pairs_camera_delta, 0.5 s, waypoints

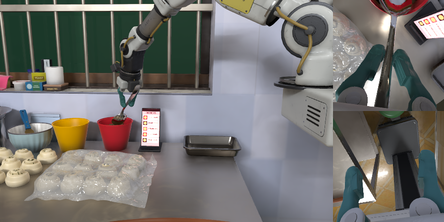R 470 -131 922, 0 98 21, 100 2 -6, 72. L -134 -28 990, -15 87 47, 87 -11 48, 10. Camera 388, 0 -98 -22

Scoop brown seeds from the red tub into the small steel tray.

R: position x=+0 y=+0 z=+0 | L: position x=-11 y=+28 z=+26 rotation rx=-0.3 ry=+0.0 rz=+0.0 grip=-3
